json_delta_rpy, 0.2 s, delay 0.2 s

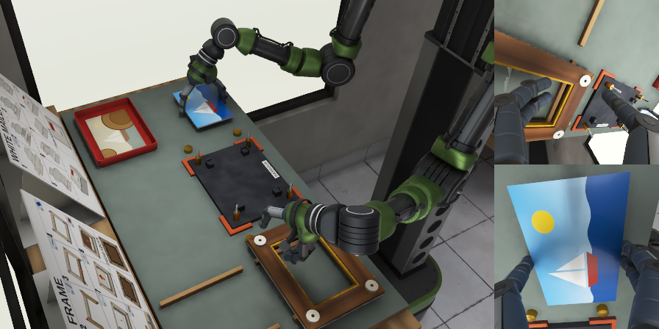R 499 -395 910, 0 0 -100, -100 1 0, 117, tips 0 -68 145, 12 66 146, -12 66 146. L 600 188 986, 16 -41 -90, 33 -84 44, 70, tips 0 44 146, 12 -43 146, -12 -43 146. Base. Camera 1028 716 1886, -38 -60 -71, -87 49 5

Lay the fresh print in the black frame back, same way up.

{"right": {"position": {"x": -0.5, "y": -0.2, "z": 2.2}, "grip": 0.81, "thumb": {"thumb_x": 0.0, "thumb_y": 2.6, "thumb_z": 2.5}, "index": {"index_x": 0.0, "index_y": -3.5, "index_z": 0.7}, "middle": {"middle_x": 0.0, "middle_y": -3.4, "middle_z": 0.7}}}
